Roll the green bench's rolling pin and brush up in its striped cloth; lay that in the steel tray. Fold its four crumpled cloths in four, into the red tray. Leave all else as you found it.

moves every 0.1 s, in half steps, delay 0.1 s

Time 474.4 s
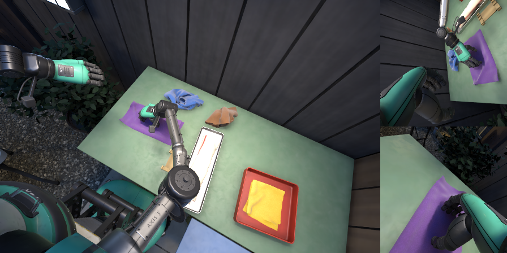C564 R460695350500600501409499542062t515508624i521585625m504585625r487586622l473585610e498624264 L413631359499587550400500498051t515486624i521420625m504420625r487420621l473417609e311607316

Rt500512500i500488500m500488500r500488500
Rt500511500i500488500m500488500r500489500l500496498
R501510497t500510500i500495500m500495500r500494500l500494499
Rt500503500i500495500m500496500r500496500l500496500
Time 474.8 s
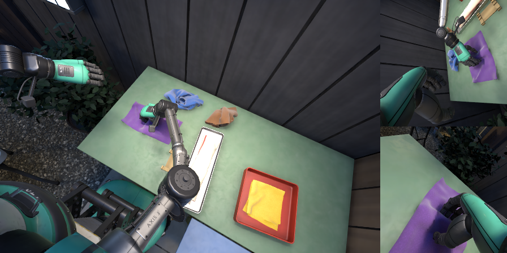C564 R460695350500600501409500542039t515518625i521572626m504572625r487572622l473578609e498624264 L413631359499587550400500498051t515486624i521420625m504420625r487420621l473417609e311607316

R501508497t500504500l500495500
Rt500502500i500498500m500499500r500496500l500494500
Rt501508498i500496499m500499499r500495500l500492500
Rt501512497i500493498m500497499r500495500
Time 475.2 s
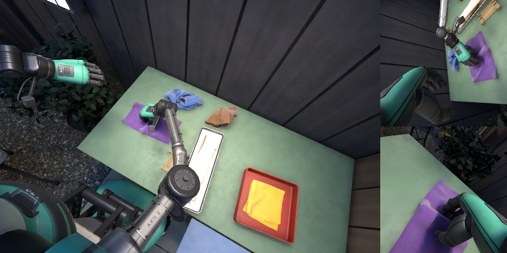C564 R460695350500600500409500542034t515521625i521570626m504569625r487568622l473571609e498624264 L413631359499587550400500498051t515486624i521420625m504420625r487420621l473417609e311607316

Rt501511498i500494499
hold
Ri500498500m500499500r500499500l500498500 L500500500
Rm500498500r500498500l500497500
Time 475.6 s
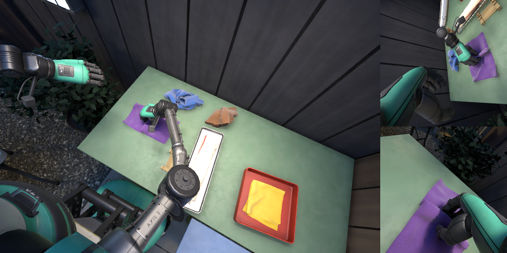C564 R460695350500600500409500542019t516532623i521565624m504566624r487564622l473566609e498624264 L413631359499587550400500498051t515486624i521420625m504420625r487420621l473417609e311607316

Rt499498501m500499501
Rt499497501i500500501r500498500l500498500
R502508499t500501500i500498500m500499500r500498500
Rt500504499i500496500m500498500r500498500l500498500
Rt500505499m500497500
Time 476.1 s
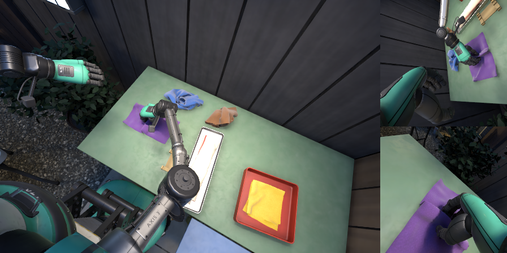C564 R460695350500600501409500542018t516531623i521564625m504565625r487561622l473563609e498624264 L413631359499587550400500498051t515486624i521420625m504420625r487420621l473417609e311607316

Ri500497500r500498500
Rt500503500i500497500m500498500l500498500
Rt500503500m500498500r500498500
R503510498i500497500r500498500l500498500
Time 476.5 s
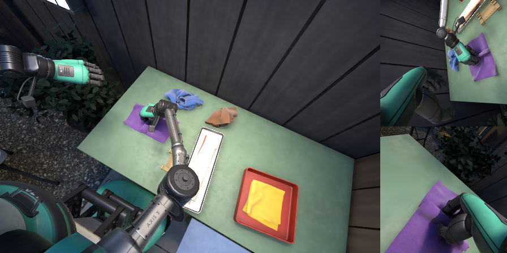C564 R460695350500600501409499542010t516536622i521560624m504562624r487559622l473561609e498624264 L413631359499587550400500498051t515486624i521420625m504420625r487420621l473417609e311607316

Rt500503499m500498500r500497500l500498500
Rt500503499i500497499m500498500l500498500
Rm500498500l500498500
Ri500498500r500499500
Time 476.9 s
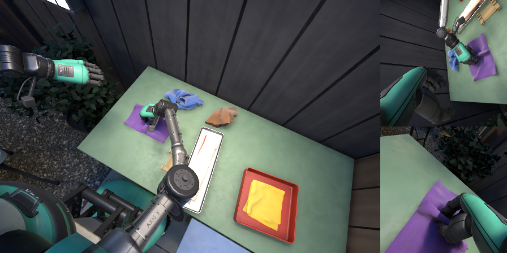C564 R460695350500600501409499542004t516538622i521557624m504559624r487556622l473558609e498624264 L413631359499587550400500498051t515486624i521420625m504420625r487420621l473417609e311607316

R502508496
hold
Rt500503500i500498500m500499500r500499500l500499500
hold
Rr500498500l500499500
Rt500504499i500498499m500498500l500498500
Ri500497499r500498500
hold
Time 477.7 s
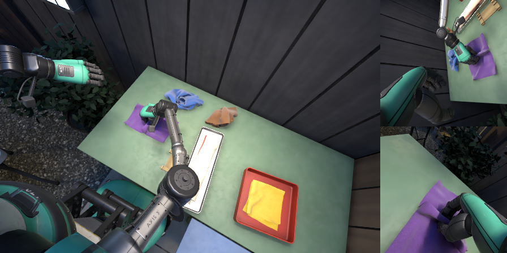C564 R460695350500600501409500542002t516539623i521556624m504557624r487554622l473556609e498624264 L413631359499587550400500498051t515486624i521420625m504420625r487420621l473417609e311607316

hold
Rm500498500
R502502499500500500500t501509497i499495498m500497499
R503504498t502517493i499491497m500495498
R502508496t502519492i499489496m500495498l500499500
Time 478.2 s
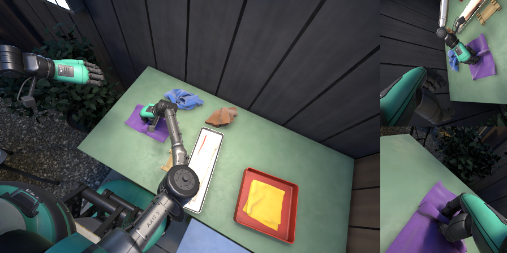C564 R460695350500600501409500542001t516540623i521555624m504556624r487553622l473555609e498624264 L413631359499587550400500498051t515486624i521420625m504420625r487420621l473417609e311607316

R502506496499500498500r500499500
Rt502519492m500494498
R502504499i500488496r500498499
Rl500499500
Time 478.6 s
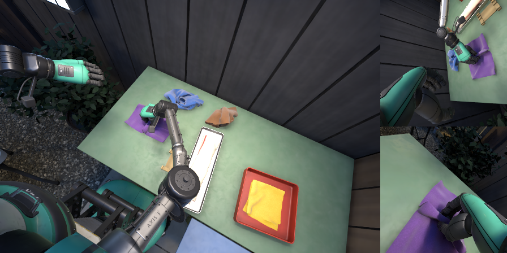C564 R460695350500600501409500542000t515540622i520555624m504556625r487553622l473554609e498624264 L413631359499587550400500498051t515486624i521420625m504420625r487420621l473417609e311607316

Rt502520491m501493497
Ri499487495r501498500l500498500
hold
Rt502521491
hold
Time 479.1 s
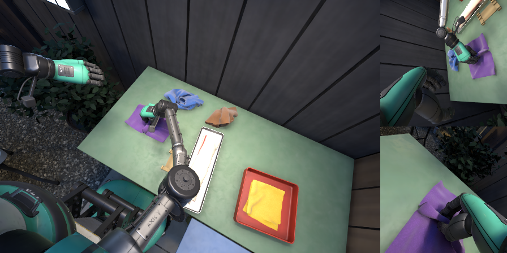C564 R460695350500600501409500542000t516540623i521555625m504555625r487551622l473552609e498624264 L413631359499587550400500498051t515486624i521420625m504420625r487420621l473417609e311607316

R501504497
R501500497
R501494497
R499484498498500501500
R500476500
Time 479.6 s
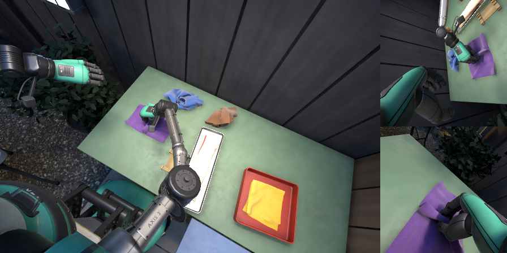C564 R460694350500600500409500542000t516540623i521555625m505555625r488551622l473552609e499624264 L413631359499587550400500498051t515486624i521420625m504420625r487420621l473417609e311607316

R500468500
R499466498
R499464498
R499464498
